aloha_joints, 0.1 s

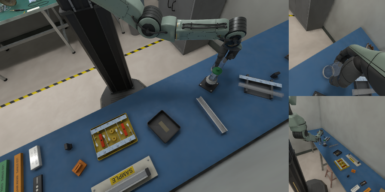R joints -67 47 46 20 -74 -56, 298 682 76, 15 -12 -98, -49 86 -17, 48, tips 20 21 149, 31 89 150, 8 89 150, -14 49 77. Torso joints 677. Camera 736 188 689, -48 2 -88, 22 97 -9
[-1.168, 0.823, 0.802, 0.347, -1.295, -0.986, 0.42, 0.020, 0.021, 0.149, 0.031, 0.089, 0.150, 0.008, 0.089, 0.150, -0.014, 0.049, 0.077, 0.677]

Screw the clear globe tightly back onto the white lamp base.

[-1.168, 0.821, 0.832, 0.344, -1.321, -0.976, 0.29, 0.021, 0.040, 0.145, 0.030, 0.078, 0.148, 0.008, 0.079, 0.147, -0.014, 0.049, 0.075, 0.677]
